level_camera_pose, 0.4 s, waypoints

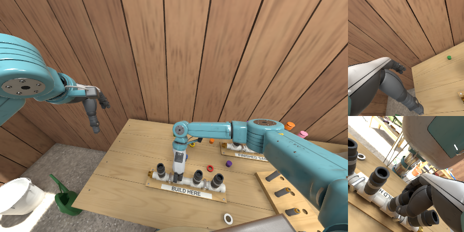R 27 573 222, 0 100 0, -22 0 -98, 35, tips 15 21 125, 21 70 126, 4 70 125. L -239 261 281, 0 100 0, 17 0 -98, 96, tips 15 12 123, 21 -106 124, 4 -106 125. Base. Camera 701, 0 68 73, 100 0 0
R507643306500600500478500402035t500500500i500500500m500500500 L440565320500600500517500402096t500500500i500500500m500500500 B500500500

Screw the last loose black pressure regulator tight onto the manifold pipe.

R507644305500600500432500427018t502515497i500492498m500497499
